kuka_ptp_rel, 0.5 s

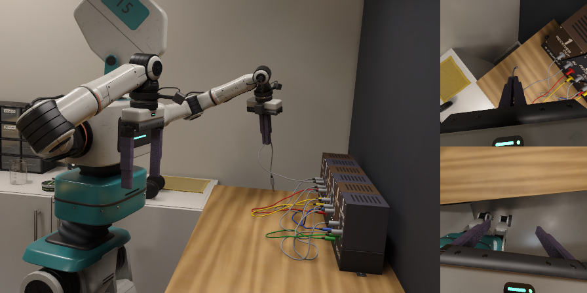R joints 113 57 -71 129 -54 110 -100, 279 -221 244, 0 0 -100, 0 -100 0, 128. L joints 130 87 -102 87 -106 113 -114, 363 637 221, 8 26 -96, 96 -29 0, 3. Torso joints 387. Base. Camera 849 -1320 552, -32 93 -18, 94 34 6

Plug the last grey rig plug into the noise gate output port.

R: PTP_REL {A1 0.03, A2 -0.02, A3 0.01, A4 0.02, A5 0.03, A6 0.00, A7 0.05}
L: PTP_REL {A1 -0.36, A2 0.57, A3 -0.09, A4 0.55, A5 -0.05, A6 -0.20, A7 1.03}
L: GRIP(0.0)
